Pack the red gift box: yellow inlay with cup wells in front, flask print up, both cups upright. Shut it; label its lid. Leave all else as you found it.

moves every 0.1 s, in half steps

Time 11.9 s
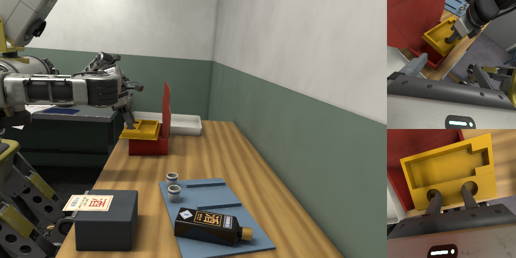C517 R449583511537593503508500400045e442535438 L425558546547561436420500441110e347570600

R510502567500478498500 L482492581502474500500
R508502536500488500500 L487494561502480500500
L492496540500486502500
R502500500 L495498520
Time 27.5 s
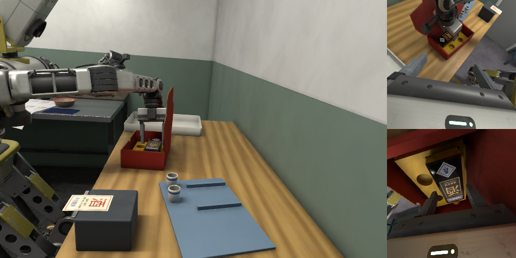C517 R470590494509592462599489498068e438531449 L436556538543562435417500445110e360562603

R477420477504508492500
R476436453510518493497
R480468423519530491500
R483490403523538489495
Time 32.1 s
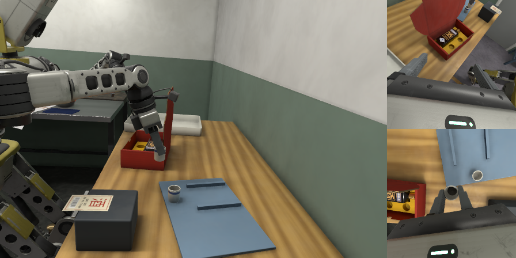C517 R481573434534593510530500405031e421528371 L436556538543562435417500445110e360562603

R422448530500506502500
R429468558500508502500e511474517
R445490585500506502500e532472538
R459510598500506500500e549478561
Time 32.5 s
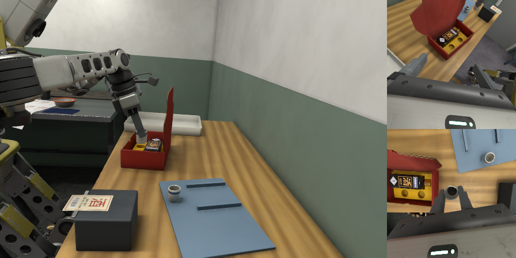C517 R467568449534594509525500403031e422522374 L436556538543562435417500445110e360562603

R470524603e554486573
R478530603502504500500e554492583
R484532603502504502500
R487534601502504500500
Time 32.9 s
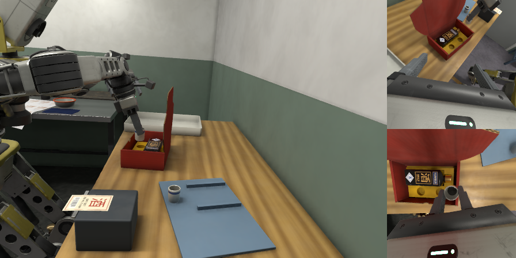C517 R463574471534594507522500402031e434520393 L436556538543562435417500445110e360562603

R489536602
R489536602500502500500
R487536599500504500500
R489532594
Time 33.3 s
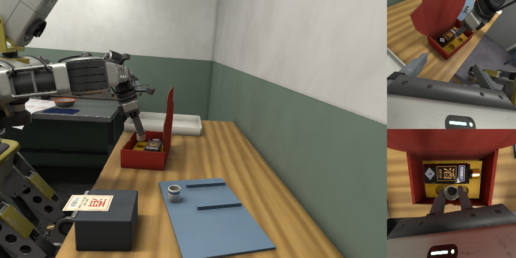C517 R460583494534594506519500402031e441523415 L436556538543562435417500445110e360562603

R492524570502502500500e504504570
R494516544e502504544
R497506522e501504522
R500502508
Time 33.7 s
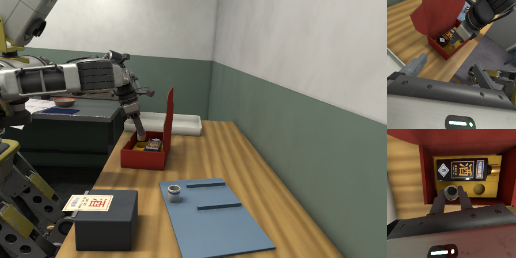C517 R459586502534594507518500402031e442525427 L436556538543562435417500445110e360562603

R502500502
hold
hold
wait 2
R498520498
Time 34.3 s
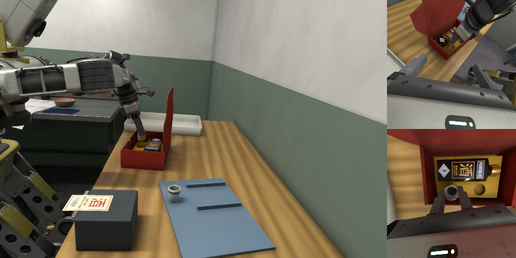C517 R459586503534594507518501402031e442525427 L436556538543562435417500445110e360562603

R496538496
R498538498
R500528500
R500526500
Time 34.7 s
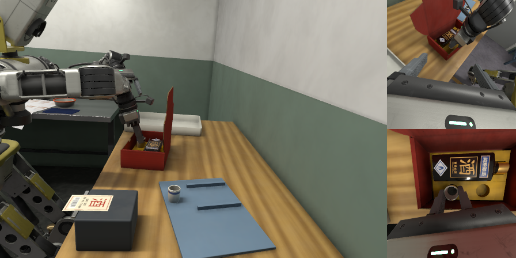C517 R458594502534594507518500402031e443529427 L436556538543562435417500445110e360562603

R500526500
R500518500
hold
R500502500498500500500
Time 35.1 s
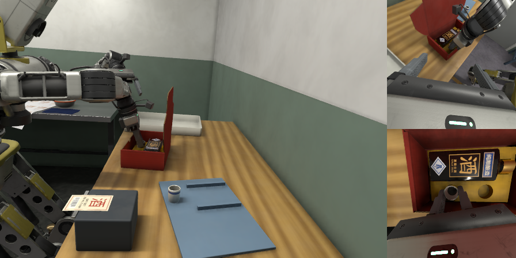C517 R458597502534594507518500402031e443531427 L436556538543562435417500445110e360562603

R500500500
hold
hold
R500500500500500500510
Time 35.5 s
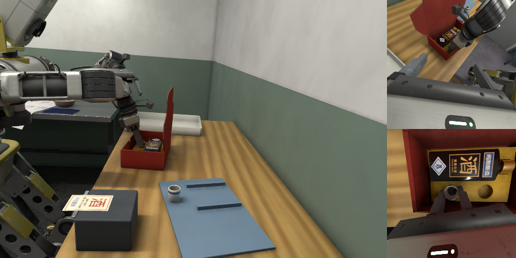C517 R458597502534594506518500402033e443531428 L436556538543562435417500445110e360562603

R500500500500500500508
hold
hold
R500484500
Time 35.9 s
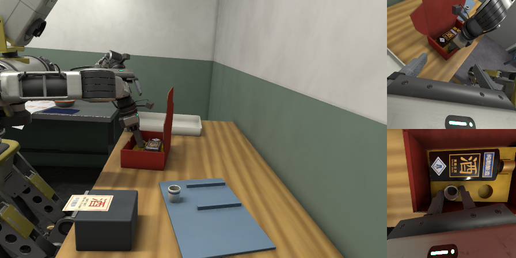C517 R458597502534594506518500402039e443531428 L436556538543562435417500445110e360562603

R500454500
R503432484
R506428458500504498503
R512446431500506498505
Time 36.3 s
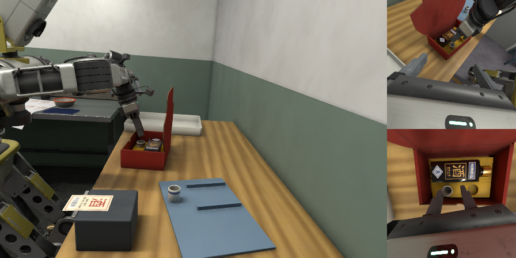C517 R459583496535593506517500401044e442524423 L436556538543562435417500445110e360562603

R515474407500506498500
R518494397500506498503
R520498393500506498500e473494400
R522498395500508500503
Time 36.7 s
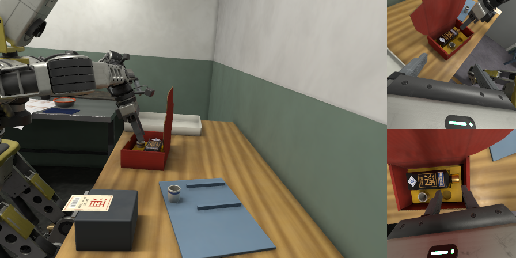C517 R464581473537593505512500401050e438522401 L436556538543562435417500445110e360562603

R524500395500508500500
R528502395498508498500
R534504398498508498500
R541506402500508498504
